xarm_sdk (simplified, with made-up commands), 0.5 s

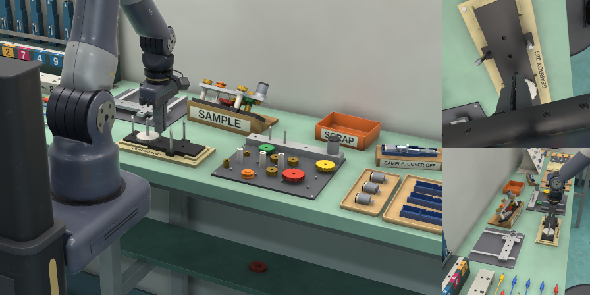R 383 10 57, 2 0 -100, -100 1 -2, 4. Base. Camera -1055 -851 782, 82 39 -42, 44 -90 1
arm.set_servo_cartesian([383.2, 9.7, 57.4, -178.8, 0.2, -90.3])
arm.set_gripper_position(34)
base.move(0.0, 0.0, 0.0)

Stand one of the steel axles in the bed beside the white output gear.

arm.set_servo_cartesian([382.8, 10.4, 54.6, -179.4, 0.4, -89.4])
arm.set_gripper_position(0)
base.move(0.1, 0.0, 0.0)
